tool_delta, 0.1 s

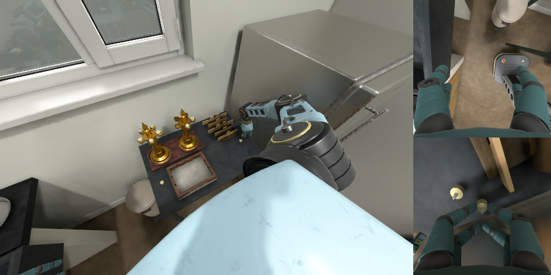R 263 735 544, 20 98 0, -1 0 100, 14, tips 19 -15 131, 19 15 131, -19 7 128, -19 -7 128. L -483 555 -130, 0 100 0, 73 0 68, 112, tips 19 66 131, 19 -66 131, -19 -66 131, -19 66 131. Base. Head -43 55. Camera 765, 0 82 57, 100 0 0

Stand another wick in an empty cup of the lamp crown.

R501500476500500499486t500509497i500486495m500497499r500503499 L500500500500500500500 B500500500
